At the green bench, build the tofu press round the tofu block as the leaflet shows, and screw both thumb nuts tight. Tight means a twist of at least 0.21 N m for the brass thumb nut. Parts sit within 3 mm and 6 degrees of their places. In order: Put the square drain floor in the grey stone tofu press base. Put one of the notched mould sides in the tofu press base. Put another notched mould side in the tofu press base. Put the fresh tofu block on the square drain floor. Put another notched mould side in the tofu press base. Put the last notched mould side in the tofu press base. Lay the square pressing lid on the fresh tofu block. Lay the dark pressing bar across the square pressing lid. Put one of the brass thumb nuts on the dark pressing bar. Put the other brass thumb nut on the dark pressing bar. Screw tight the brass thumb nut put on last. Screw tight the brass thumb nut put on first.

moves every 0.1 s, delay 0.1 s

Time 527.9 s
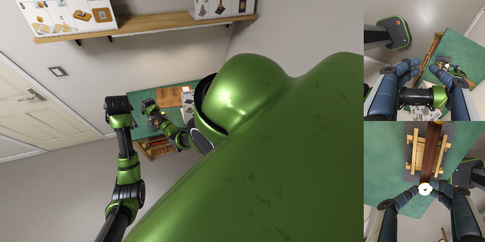C558 R434711390505600495575493435018t500482644i512517646m488517646e500646314 L433640335501600499442501582016t500517646i512484646m488484647e453634251 E446557

hold
Rt500509497i500491497m500492497
R500498499500500499500t500503499i500497499m500497499
Rt500499500i500501500m500501500
Rt500498500i500502500m500502500
R500498498t500497500i500503500m500503500
Rt500496500i500504500m500504500
Rt500494500i500507500m500507500
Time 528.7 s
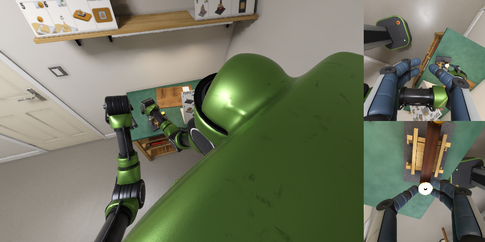C558 R434710390505600495575493434024t500479645i512521646m488520646e500645314 L433640335501600499442501582016t500517646i512484646m488484647e453634251 E446557

Rt500495501
Rt500496501
hold
R501499499500499500500
R501499499500494500500t500499500
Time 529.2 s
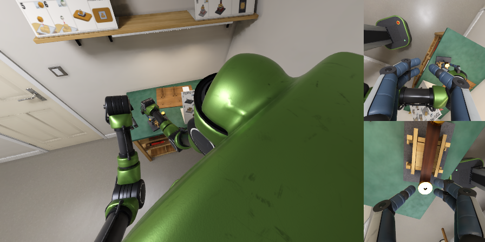C558 R434711390506600495575493435037t500473646i512527647m488526646e500645314 L433640335501600499442501582016t500517646i512484646m488484647e453634251 E446557

R500498499500486501500
R500498498500475501500
R500498498500465500500
R500499497500457500500
R500499497500452500500
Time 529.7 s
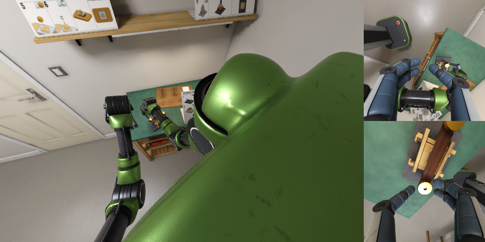C558 R434710390507600497590493458038t500472646i512527647m488526646e500645316 L433640335501600499442501582016t500517646i512484646m488484647e453634251 E446557

R500499497500449501500
R500498498500447501500
R500498498500445501500
R500498498500444501500
R500499498500444501500
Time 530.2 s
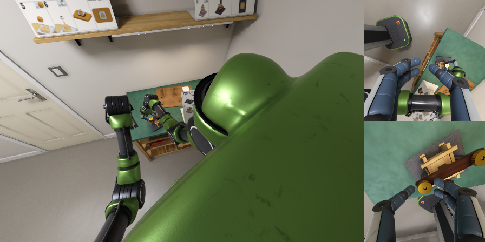C558 R434710389507600503593493535038t500472646i512527647m488526646e497641324 L433640335501600499442501582016t500517646i512484646m488484647e453634251 E446557

R500498498500444500500
R501498498500444500500
R501498497499444500500
R501498497499444500500
R501498497499444500500
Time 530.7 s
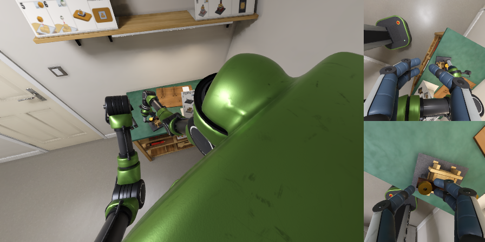C558 R435711389503600507542493591038t500472646i512527647m488526646e490632333 L433640335501600499442501582016t500517646i512484646m488484647e453634251 E446557

R501498498500444500500
R501498498500444500500
R502498498500444499500
R502498498500444499500
R502498497500444499500
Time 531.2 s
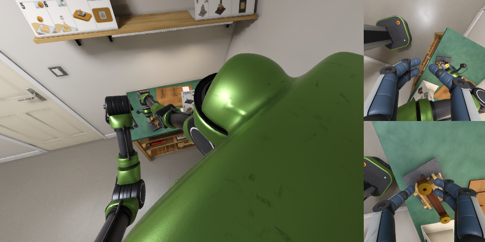C558 R435711390497600507466492594038t500472646i512527647m488526646e482624338 L433640335501600499442501582016t500517646i512484646m488484647e453634251 E446557

R502498497500444499500
R502497498500444499500
R501497498500444499500
R501498499500444499500
R501498499500444499500
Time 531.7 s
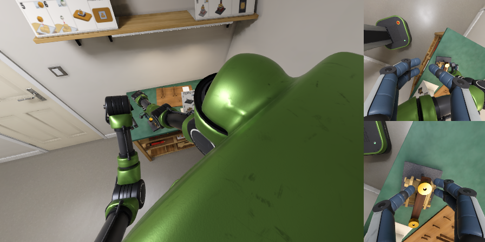C558 R435710390493600504414492550038t500472646i512527647m488526646e479623336 L433640335501600499442501582016t500517646i512484646m488484647e453634251 E446557

R501498499500444500500
R502498499500444500500
R501499498501444500500
R501499499501444499500
R501499499501444499500
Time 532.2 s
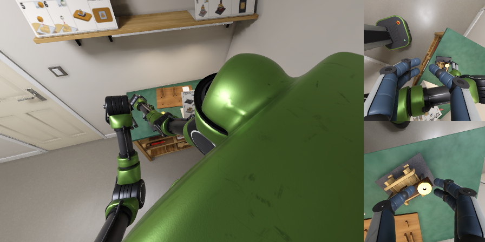C558 R435710390493600497406492468038t500472646i512527647m488526646e483633326 L433640335501600499442501582016t500517646i512484646m488484647e453634251 E446557

R500499499501444499500
R500499499501444500500
R500499499501444500500
R500498499501444500500
R500498499501444500500
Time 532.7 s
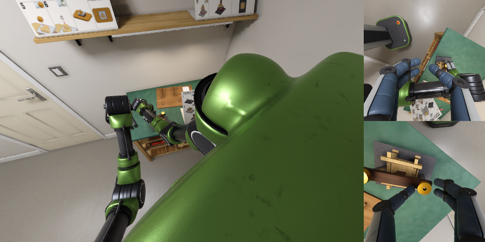C558 R435710390497600493455492411038t500472646i512527647m488526646e490641318 L433640335501600499442501582016t500517646i512484646m488484647e453634251 E446557

R500498499501445500500
R500499499501447500500
R500499499501450501500
R500499499501454501500
R500499499501461501500
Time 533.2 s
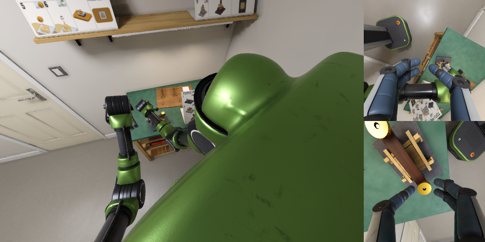C558 R435710390502600493519492402038t500472646i512527647m488526646e496644314 L433640335501600499442501582016t500517646i512484646m488484647e453634251 E446557

R500499499501470501500
R500499499501481500500
hold
hold
hold
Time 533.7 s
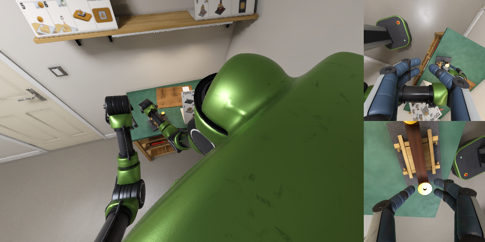C558 R434710390504600495551493414038t500472646i512527647m488526646e499646313 L433640335501600499442501582016t500517646i512484646m488484647e453634251 E446557

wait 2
Rt500505500i500492500m500492500
Ri500490500m500491500
Rt500505500i500495500m500496500
Rt500505500i500495500m500496500
Rt500505500
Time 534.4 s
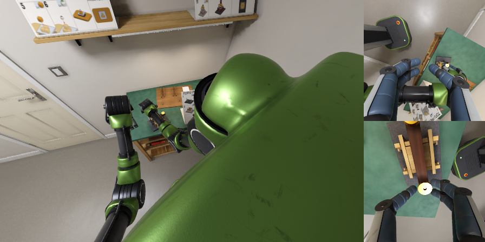C558 R435710390504600495551493414026t500477646i512520647m488520646e499646313 L433640335501600499442501582016t500517646i512484646m488484647e453634251 E446557

Rt500506498i500495499m500495499
Rt500511495i500490496m500491497
Rt500512495i500489496m500491497
Ri500489496m500491497
Rt500513496i500488497m500490497
R500499498500504500500t500513495i500488496m500489496
R500499499500510500500t500514495i500488496
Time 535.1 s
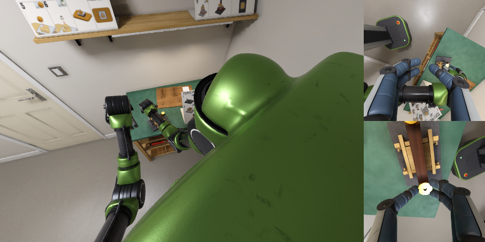C558 R435711390504600494551493414019t500481644i512517646m488517646e499646313 L433640335501600499442501582016t500517646i512484646m488484647e453634251 E446557

R500499499500520500500
R501499499500530500500
R501499498500539500500
R501499498500546500500t500512496i500489496m500490497
R501499498500550500500
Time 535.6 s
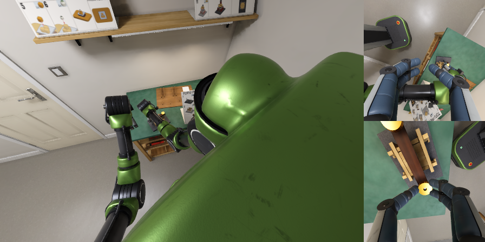C558 R435711390501600493519493402018t500481644i512517646m488517646e496644314 L433640335501600499442501582016t500517646i512484646m488484647e453634251 E446557

R501499498500553500500
R501499498501555499500
R501499498501556499500
R501499498500557499500t500511496i500491497m500492497
R501498498500557499500
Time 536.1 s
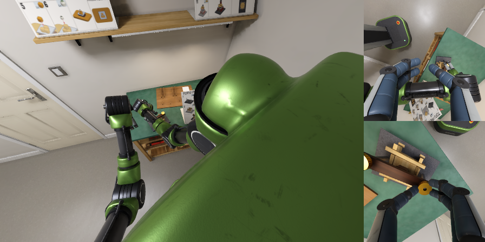C558 R435711390496600494448493415019t500481645i512517646m488516646e488639319 L433640335501600499442501582016t500517646i512484646m488484647e453634251 E446557

R501498498500557499500
R501498497500557499500
R501498497499557499500
R501498497499556499500
R501498497499556499500
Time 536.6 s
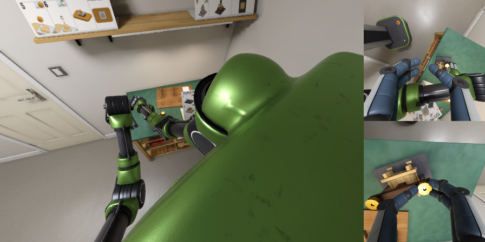C558 R435711390493600498403493476019t500481645i512517646m488516646e481630328 L433640335501600499442501582016t500517646i512484646m488484647e453634251 E446557

R501498497499556500500
R500498497499557500500
R500498497499557500500
R500498497499557500500
R500498496499557500500
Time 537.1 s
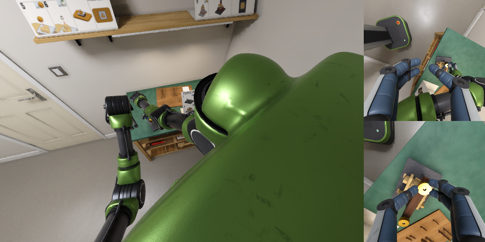C558 R435711390494600504414493551019t500480645i512516646m488516646e477621337 L433640335501600499442501582016t500517646i512484646m488484647e453634251 E446557

R500498496499557500500
R500498497499557500500
R500498497499556501500
R499498497499556501500
R499498497500556501500
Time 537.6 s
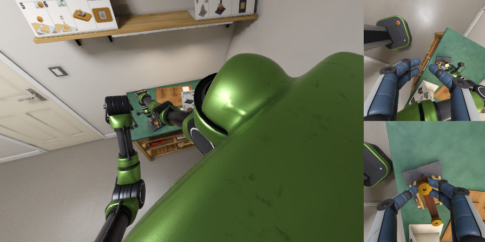C558 R435711389498600506475493597019t500480645i512516646m488516646e482624338 L433640335501600499442501582016t500517646i512484646m488484647e453634251 E446557

R499498497500556500500
R499498498500556500500
R499498498499556500500
R499498498500556501500t500512496i500490497m500490497
R499498498500557501500
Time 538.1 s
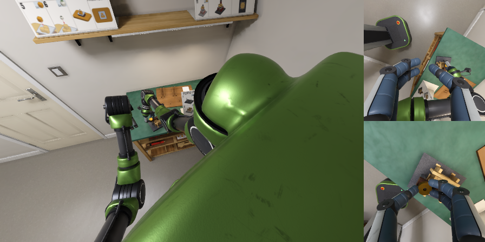C558 R434711389504600506550493587019t500481645i512517646m488517646e491633332 L433640335501600499442501582016t500517646i512484646m488484647e453634251 E446557

R499498498500557501500
R500498499500556501500
R500498499500556501500t500510496i500490496
R500498499500556500500
R500498499500555500500t500509497m500491497
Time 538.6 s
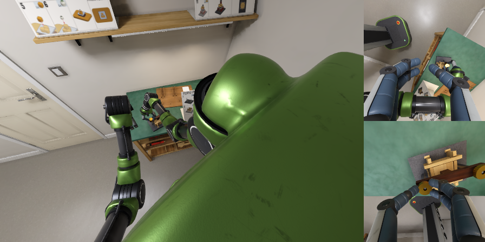C558 R434711390506600501596493527019t500481644i512517646m488517646e498642322 L433640335501600499442501582016t500517646i512484646m488484647e453634251 E446557

R500498499500553500500
R500498499501550500500
R500498499501548500500
R500498499501542500500
R500498499501534500500
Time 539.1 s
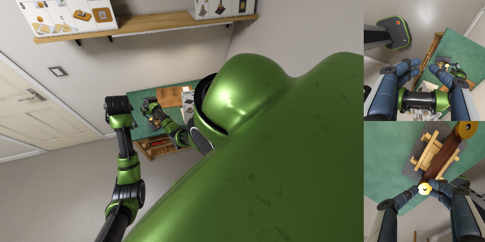C558 R434711390506600496590493457019t500481645i512517646m488517646e500645315 L433640335501600499442501582016t500517646i512484646m488484647e453634251 E446557

R499498499501524500500
hold
hold
hold
hold
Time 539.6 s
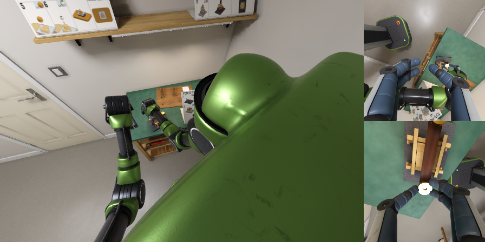C558 R434711390504600495575494435019t500481645i512517646m488517646e500646314 L433640335501600499442501582016t500517646i512484646m488484647e453634251 E446557

hold
R500499498500500500500
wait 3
Rt500506498i500494498m500495498
Rt500501500i500499500m500499500
R499498498t500499500i500501500m500501500
Rt500497500i500502500m500502500
R500498498t500496500i500503500m500503500
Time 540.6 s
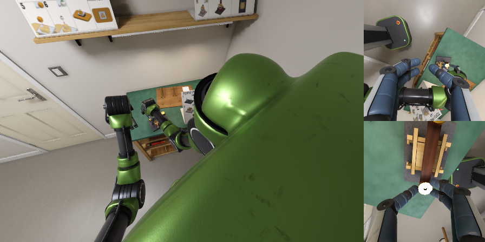C558 R434711390504600495575494434023t500479645i512520647m488519647e500646314 L433640335501600499442501582016t500517646i512484646m488484647e453634251 E446557

Rt500493500i500506500m500507500
R501499499500500499500i500507499m500507500
Ri500506500m500506500
Ri500503500
hold
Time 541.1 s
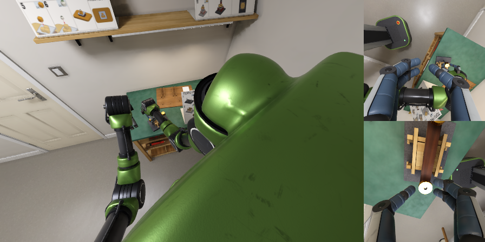C558 R434710390505600495575493434037t500473645i512527647m488527647e500646314 L433640335501600499442501582016t500517646i512484646m488484647e453634251 E446557

R501499498500497500500
R500498498500491500500t500499501
R500498498500482500500
R500498498500472500500
R500499498500463500500
R500499498500456500500
